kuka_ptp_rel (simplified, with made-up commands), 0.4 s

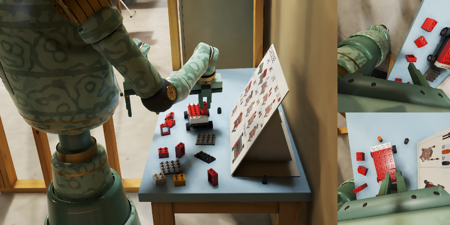R joints 30 2 -40 79 57 -98 0, 458 9 826, 11 31 -94, 94 -35 0, 15. L joints 36 24 -81 117 76 -121 16, 249 56 835, 0 0 -100, 94 -34 0, 83. Torso joints 400. Base. Camera -141 -1210 1440, 32 85 -42, 92 -39 -8

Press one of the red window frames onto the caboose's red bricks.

R: PTP_REL {A1 -0.01, A2 0.04, A3 0.04, A4 0.04, A5 0.13, A6 -0.03, A7 -0.06}
R: GRIP(34.9)
